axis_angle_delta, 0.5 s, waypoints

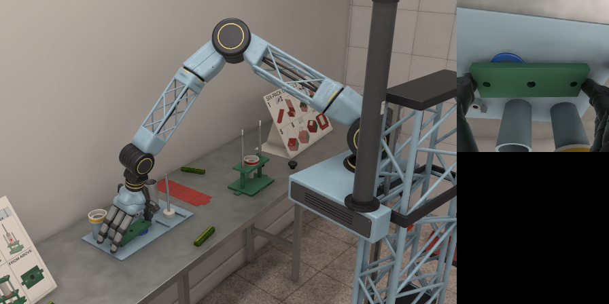R 586 544 811, 19 7 -98, -28 96 2, 138, tips 0 -84 176, 30 104 172, 0 77 179, -30 104 172. Base. Camera -696 1162 1729, 70 -57 -42, -64 -77 -1

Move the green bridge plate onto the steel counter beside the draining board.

position: -1.7 -0.2 3.0; rotation: 0.94 0.32 -0.06 0.4; gripper: 12.4; thumb: 0.0 1.9 0.4; index: 0.0 -0.9 0.4; middle: 0.0 -2.7 0.3; ring: 0.0 -0.9 0.4
base: 0.0 0.0 0.0
